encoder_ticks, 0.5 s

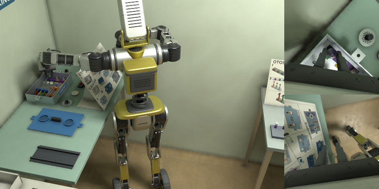R joints 85 8 -84 111 -92 97 -53, 301 40 1021, 0 0 -100, -40 -92 0, 26. L joints 85 62 -116 56 -71 43 -7, 529 545 876, 35 3 -94, 7 -100 0, 29. Torso joints 463. Base. Camera -1438 293 2105, 78 -17 -61, -23 -97 -1
3020,2137,1097,3316,1001,3151,1444,26,3013,2757,730,2684,1239,2543,1963,29,463,0,0,2048

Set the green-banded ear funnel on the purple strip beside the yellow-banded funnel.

3020,2137,1097,3316,1001,3151,1444,26,2969,2732,742,2643,1265,2527,1938,26,463,0,0,2048
